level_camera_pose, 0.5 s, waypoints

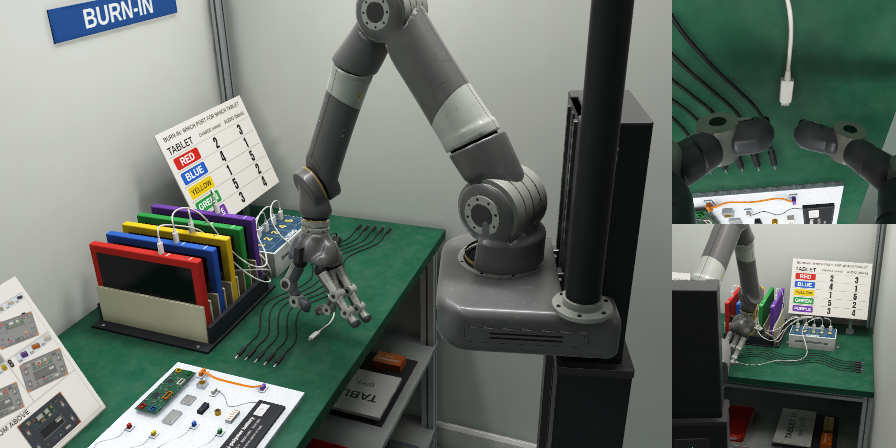R -97 793 1298, -9 97 -22, 84 -4 -54, 13, tips 0 -19 158, 30 115 165, 0 17 160, -30 125 157. Base. Camera 854, -2 41 91, 100 6 0
R476698574491597478584496446013t500500500i500500500m500500500r500500500 B500500500

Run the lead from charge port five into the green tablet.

R477702575490597478583495445009t500501499i500509492m500497498
